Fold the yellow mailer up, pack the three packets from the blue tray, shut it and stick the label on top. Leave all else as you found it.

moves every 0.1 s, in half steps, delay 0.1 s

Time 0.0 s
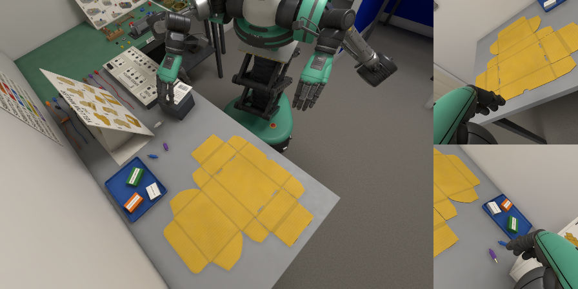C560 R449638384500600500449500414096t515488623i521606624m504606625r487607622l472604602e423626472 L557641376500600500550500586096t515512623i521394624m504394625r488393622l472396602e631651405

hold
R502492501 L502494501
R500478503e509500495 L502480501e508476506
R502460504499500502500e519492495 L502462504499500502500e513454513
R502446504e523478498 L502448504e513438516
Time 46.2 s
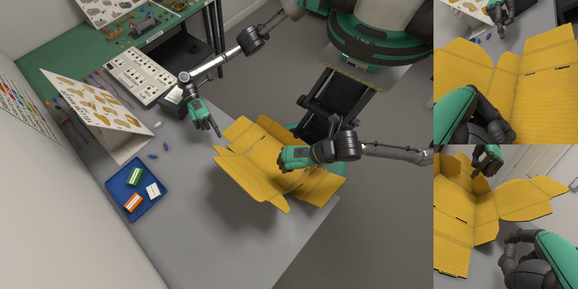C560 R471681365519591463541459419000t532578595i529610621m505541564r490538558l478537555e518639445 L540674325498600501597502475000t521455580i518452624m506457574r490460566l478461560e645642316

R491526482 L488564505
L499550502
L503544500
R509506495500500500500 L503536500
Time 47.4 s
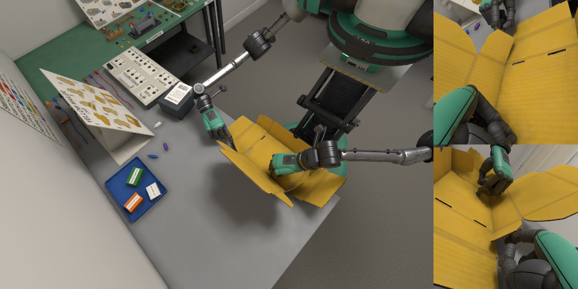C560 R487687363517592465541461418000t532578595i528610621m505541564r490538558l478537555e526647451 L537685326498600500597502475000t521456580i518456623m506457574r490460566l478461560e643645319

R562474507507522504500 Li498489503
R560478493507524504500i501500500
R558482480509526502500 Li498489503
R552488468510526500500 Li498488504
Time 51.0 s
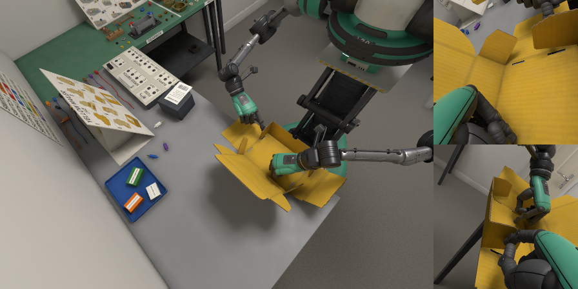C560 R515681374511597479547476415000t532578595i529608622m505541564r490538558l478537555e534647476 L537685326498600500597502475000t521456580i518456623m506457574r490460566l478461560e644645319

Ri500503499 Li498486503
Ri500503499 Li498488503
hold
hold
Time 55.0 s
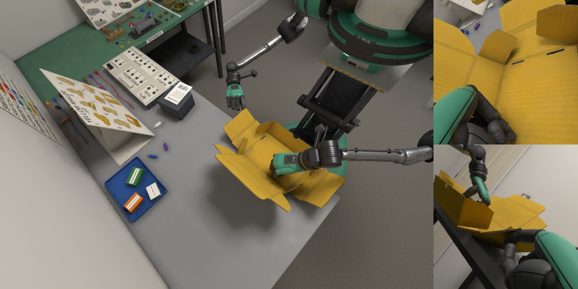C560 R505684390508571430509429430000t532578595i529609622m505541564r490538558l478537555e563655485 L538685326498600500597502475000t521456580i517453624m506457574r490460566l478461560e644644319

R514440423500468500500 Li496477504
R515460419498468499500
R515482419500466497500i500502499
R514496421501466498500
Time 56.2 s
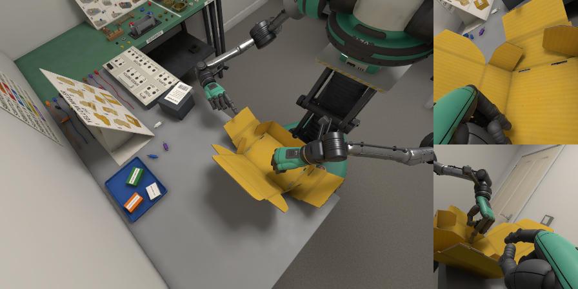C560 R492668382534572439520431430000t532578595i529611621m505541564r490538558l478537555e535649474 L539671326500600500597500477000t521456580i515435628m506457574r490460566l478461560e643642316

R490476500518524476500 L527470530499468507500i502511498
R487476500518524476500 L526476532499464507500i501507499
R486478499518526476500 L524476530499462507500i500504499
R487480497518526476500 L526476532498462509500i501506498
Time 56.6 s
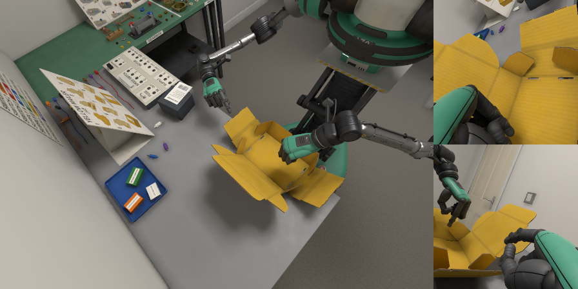C560 R489663382537573443495440420000t532578595i529610621m505541564r490538558l478537555e535647479 L544665332494600498600506502000t521456580i516447626m506457574r490460566l478461560e650644318

R487480494519524477500 L529476531498464509500i501505499
R485482493519524477500 L529476531499464507500
R482484490519524474500 L521476531499464507500
R481490489519524474500 L510476529498464506500
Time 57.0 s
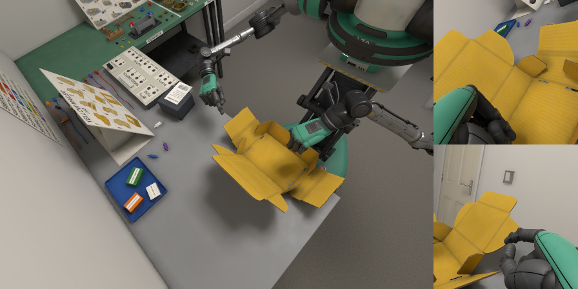C560 R486659380540574446471455416000t532578595i529610621m505541564r490538558l478537555e533642482 L550660338489599495595512529000t521456580i517452624m506457574r490460566l478461560e652648323

R480494486518526476500 L500476528498464506500
R482498485518526476500 L491476526498462509500
R482502485518524476500 L491480521498470506500
R483508483519524477500 L495488512
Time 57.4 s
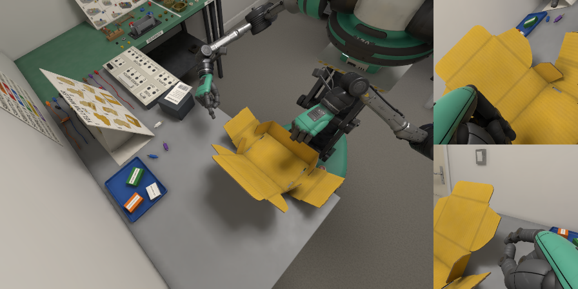C560 R482659377544573449450473418000t532578595i529610621m505541564r490538558l478537555e528638483 L549655343485598491584517552000t521456580i517452625m506457574r490460566l478461560e644653329

R484512482519526477500 L497498503
R487514481519526477500 L500502500500500500500
R487514484518524476500
R487516484519524474500
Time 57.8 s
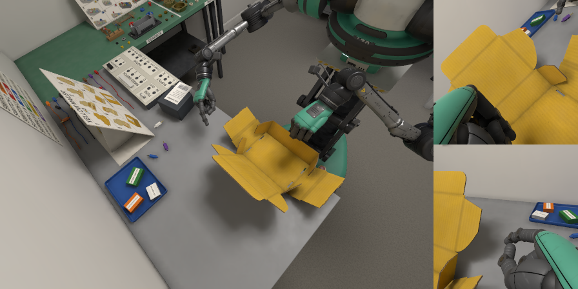C560 R479661374548572450433494426000t532578595i529610621m505541564r490538558l478537555e524634482 L548655344485598491583517553000t521456580i517452625m506457574r490460566l478461560e643653329

R489512488515520482500
R495506493508512491500
R500502500
hold
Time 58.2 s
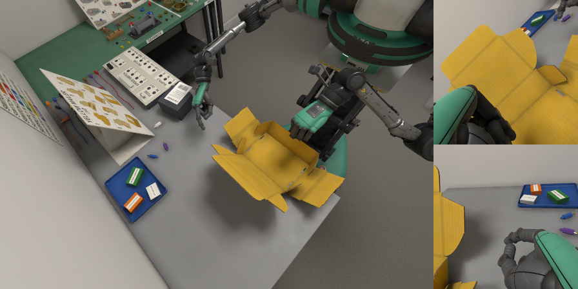C560 R478663372550571450426505433000t532578595i529610621m505541564r490538558l478537555e522633480 L548655344485598491583517553000t521456580i517452625m506457574r490460566l478461560e643653329

hold
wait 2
R502498501
R503498503
hold
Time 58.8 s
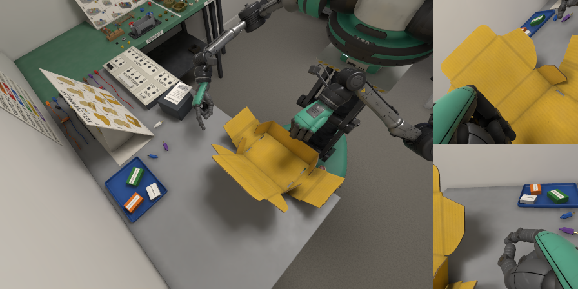C560 R478663373550571451426505433000t532578595i529610621m505541564r490538558l478537555e522633481 L548655344485598491583517553000t521456580i517452625m506457574r490460566l478461560e643653329

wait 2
Rt500499502
Rt499485515i498499501m500498512r500500501
Rt494453531i496498503m500510541r500500502l500500501
Rt488426528i495496503m500541557r500500503l501501502
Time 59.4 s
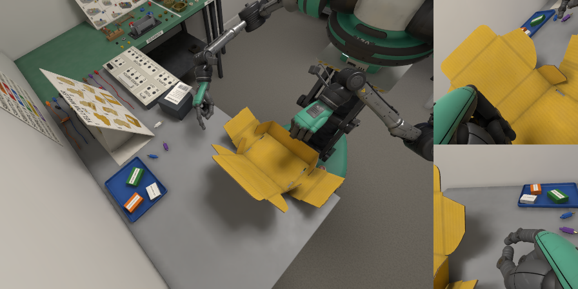C560 R478663373550571451426505433000t531564610i527610622m505538579r490538559l478537555e522633481 L548655344485598491583517553000t521456580i517452625m506457574r490460566l478461560e643653329

Rt486427514m501565547r500502506
Rt487450500m501557522l501500502
Rt492475496m501532504l500500502
Rm500511499
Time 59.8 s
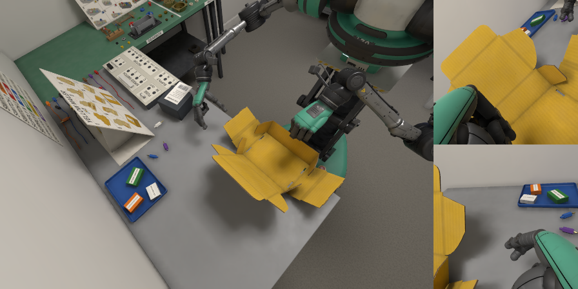C560 R478663373550571450426505433096t516491624i524606624m506603626r490540565l479538558e522633481 L548655344485598491583517553000t521456580i517452625m506457574r490460566l478461560e643653329

Rr500500501
Rl501501501 Lt500500501i500498500
Lt499499511i499486503m500500508
Lt497513533i501466504m499491529
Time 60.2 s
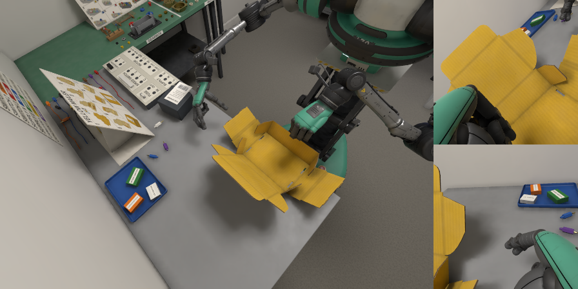C560 R478663373550571450426505433096t515488623i524606624m506606625r490540566l479539559e522633481 L548655344485598491583517553000t521455583i517449625m506457576r490460566l478461560e643653329

Lt495539543i502456503m499463547l501500500
Lt495552532i506457497m500440541
Lt497543513i506472496m501453523
Lt499525499m501472504
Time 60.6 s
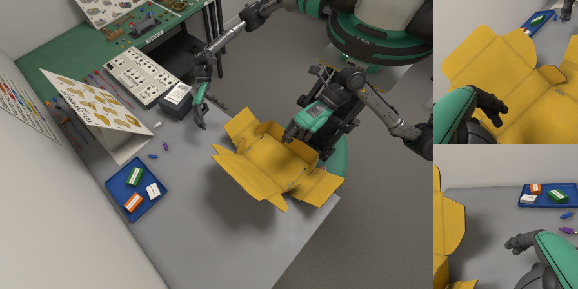C560 R478663373550571450426505433096t515488623i524606624m506606625r490540566l479539559e522633481 L548655344485598491583517553085t516502626i522399626m505406626r490460566l478461560e643653329

Lm501488500
Lt499505498
hold
Lm500499499
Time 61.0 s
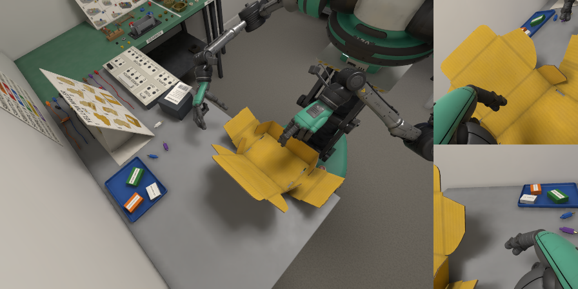C560 R478663373550571450426505433096t515488623i524606624m506606625r490540566l479539559e522633481 L548655344485598491583517553096t515511623i524396625m506394626r490460566l478461560e643653329

L502502501t500492501i500503500m500503499
L505510504499498502500t500486502i500509501m500509500
L511520506496494505500t500483501i500511500m500512500
L514524509495492506500t500486500m500512500
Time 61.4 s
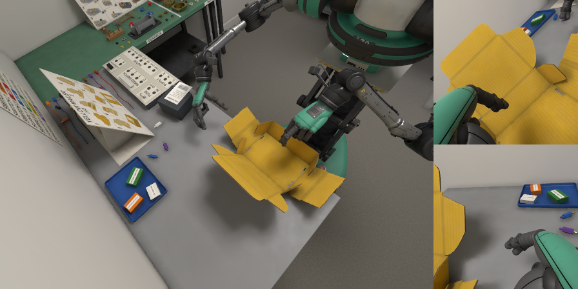C560 R478663373550571451426505433096t515488623i524606624m506606625r490540566l479539559e522633481 L549657344484598489582519554081t515500624i523406628m506402625r490460566l478461560e645653330

L514524511495492506500t500488500m500512500
L512524510496492505500t500487500i500504499m500512500
L511526509496494505500t500484500i500510500m500512500e520502504
L509526508496494505500t500487500i500512500m500512500e519502503
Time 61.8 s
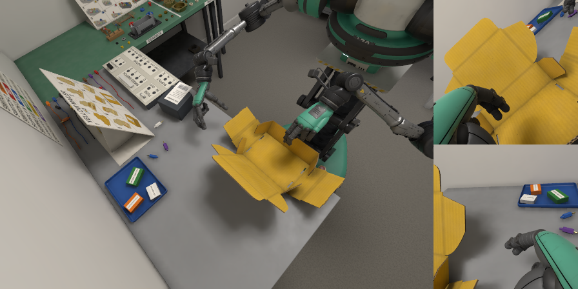C560 R478663373550571450426505433096t515488623i524606624m506606625r490540566l479539559e522633481 L552662346481597485578524558054t515483624i523413626m506417625r490460566l478461560e650655332

L511526506496492505500t500490500i500511500m500512500
L509526508496492505500t500494500i500512500m500512500
L509526508495494506500t500499500i500512500m500505500
L508526506495494506500t500498500i500507500m500505500
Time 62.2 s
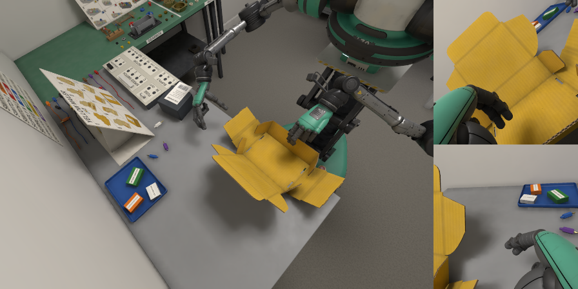C560 R478663373550571450426505433096t515488623i524606624m506606625r490540566l479539559e522633481 L553667347478596481574529561030t515474624i523428626m506430625r490460566l478461560e654656333

L506526505495492506500i500506500m500503500
L505528504496492505500t500496499i500502499m500504499l501500499
L505530504496494505500t501485496i499508498m500508497r500499498l501499498
L503530503496494505500t503476492i499511496m500512495r500500497l501500497
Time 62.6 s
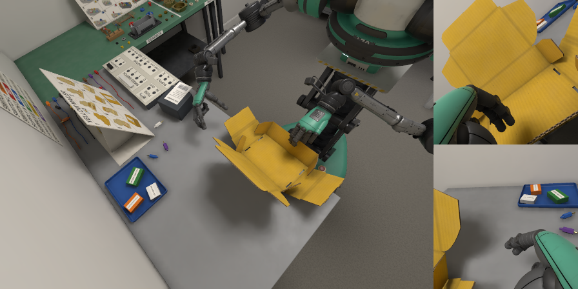C560 R478663373550571450426505433096t515488623i524606624m506606625r490540566l479539559e522633481 L555673348476594477569533564020t515469623i523434625m506435624r490460565l479461559e657657336

L501530498495492506500t502481494i499509498m500509497r500500497l501500497
L498530499495492506500t499513504i501495502m500494503r500500502l500500502
L498526499496494505500t498524507i501492503r500500502l500500502
L498516499t498526506m500490504
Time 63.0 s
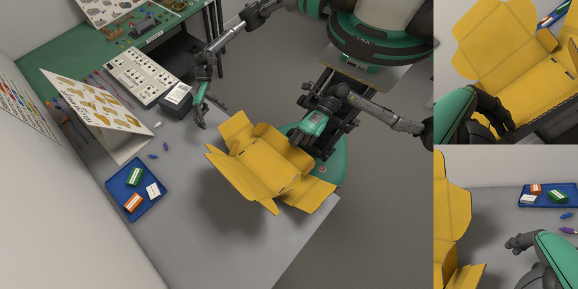C560 R478663373550571450426505433096t515488623i524606624m506606625r490540566l479539559e522633481 L555679348474592473564538566016t515467624i523436625m506436625r490460565l479461559e658658338

Lt500509501m500494501r500500501l500500501
Lt500499500m500497501
Lm500501500
Lt500496499
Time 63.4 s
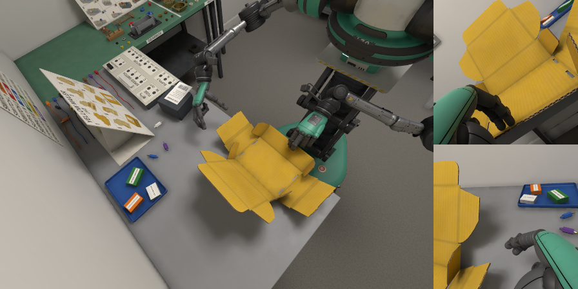C560 R478663373550571450426505433096t515488623i524606624m506606625r490540566l479539559e522633481 L554679348473592472564538567028t515475625i523434625m506431626r490460566l479461560e658658338

Lm500503499
Lt500499500i501500500
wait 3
Lt500498500i499502500
Lt500494500i499505500
hold
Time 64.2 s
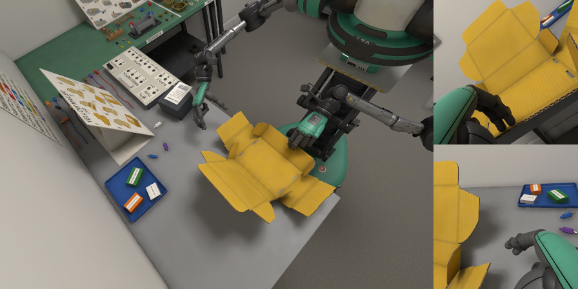C560 R478663373550571450426505433096t515488623i524606624m506606625r490540566l479539559e522633481 L554679348473592472564538566024t515472625i524434626m506433626r490460566l479461560e658658338

Lt500494500i500500499
Lt500494500i500498500
Lt500495500i500498500
Lt500495500
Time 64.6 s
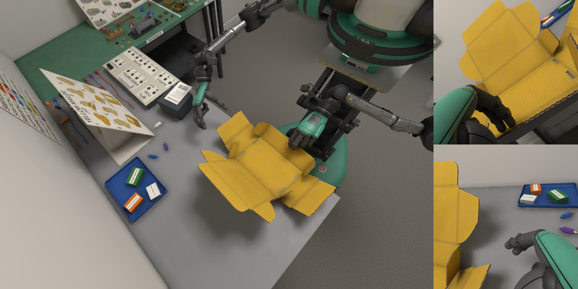C560 R478663373550571450426505433096t515488623i524606624m506606625r490540566l479539559e522633481 L554679348473592472564538567016t515465625i524435625m506433625r490460566l479461560e658658338

Lt500495500
Lt500495500
Lt500497498i500502499m500502499
Lt501494497i500504499m500504499r500500499l500500499
